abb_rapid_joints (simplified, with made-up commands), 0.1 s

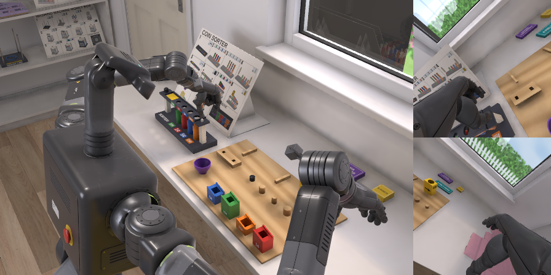R joints 94 85 -50 117 -94 90 -149, 418 -395 274, 0 0 -100, 100 0 0, 96, tips 15 -12 123, 21 106 124, 4 106 125, -13 107 122, -28 104 102. L joints 92 69 -73 108 67 -72 40, 537 337 150, 0 0 -100, -100 0 0, 22, tips 15 -21 125, 15 -73 126, 7 -43 74, -10 -40 66, -21 -39 60. Torso joints 188. Base. Camera -201 -881 985, 43 72 -55, 85 -53 -3
T_ROB_R: MoveAbsJ [93.6,85.4,-49.6,117.5,-93.5,89.9,-149.0], v10, fine, tool0;
T_ROB_R: g_MoveTo 96.0;
T_ROB_R: Set_thumb [15.0,-12.0,123.1];
T_ROB_R: Set_index [21.1,105.6,124.2];
T_ROB_R: Set_middle [4.0,106.3,125.3];
T_ROB_R: Set_ring [-12.5,106.7,121.6];
T_ROB_R: Set_little [-28.1,104.4,102.2];
T_ROB_L: MoveAbsJ [91.8,69.4,-73.0,108.4,67.5,-71.6,40.4], v10, fine, tool0;
T_ROB_L: g_MoveTo 21.6;
T_ROB_L: Set_thumb [15.2,-21.3,124.6];
T_ROB_L: Set_index [15.2,-72.6,125.7];
T_ROB_L: Set_middle [6.6,-43.4,74.2];
T_ROB_L: Set_ring [-9.6,-40.3,66.0];
T_ROB_L: Set_little [-21.0,-38.8,59.8];
Set_torso [188.4];
Set_base [0.0,0.0,0.0];

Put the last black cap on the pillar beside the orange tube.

T_ROB_R: MoveAbsJ [93.5,85.4,-49.7,117.5,-93.6,89.8,-149.0], v10, fine, tool0;
T_ROB_L: MoveAbsJ [91.0,62.3,-73.3,111.0,62.5,-75.3,49.2], v400, fine, tool0;
T_ROB_L: Set_thumb [15.3,-21.4,124.6];
T_ROB_L: Set_index [15.1,-72.7,125.7];
T_ROB_L: Set_middle [6.6,-43.4,74.0];
T_ROB_L: Set_ring [-9.6,-40.4,65.5];
T_ROB_L: Set_little [-20.8,-38.7,59.8];
Set_base [0.1,-0.1,0.0];
